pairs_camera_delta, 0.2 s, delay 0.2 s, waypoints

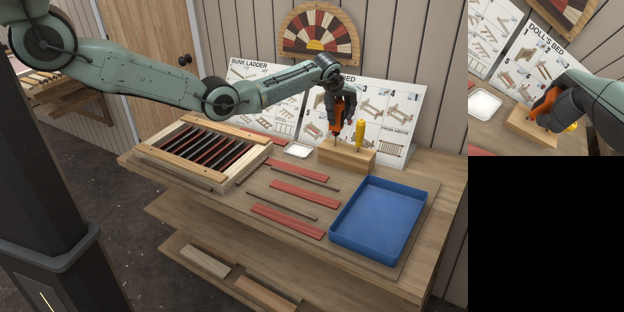R 357 -134 1240, 13 82 55, 62 -50 60, 36, tips 20 29 148, 27 84 150, 5 84 150, -16 78 145. Camera 1642, -12 -82 -56

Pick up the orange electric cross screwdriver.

position x=-8 y=-56 z=-38 grip=-15 thumb thumb_x=+4 thumb_y=+38 thumb_z=-15 index index_x=+0 index_y=-26 index_z=-8 middle middle_x=+0 middle_y=-13 middle_z=-4 ring ring_x=+0 ring_y=+1 ring_z=+0
